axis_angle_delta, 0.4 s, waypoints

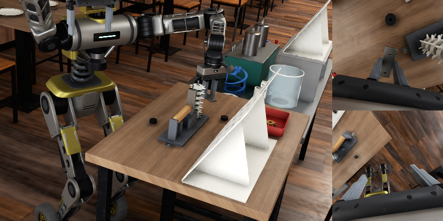R 445 -260 365, 0 0 -100, 0 -100 0, 110. L 456 254 64, 0 -1 -100, -13 -99 1, 27. Base. Camera 1616 -908 741, -70 58 -42, 60 79 10

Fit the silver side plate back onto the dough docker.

right position: 0.1 0.0 0.1
left position: 0.2 -1.4 11.0; rotation: 0.02 0.00 -1.00 21.5; gripper: 1.4
base: 0.0 0.0 0.0
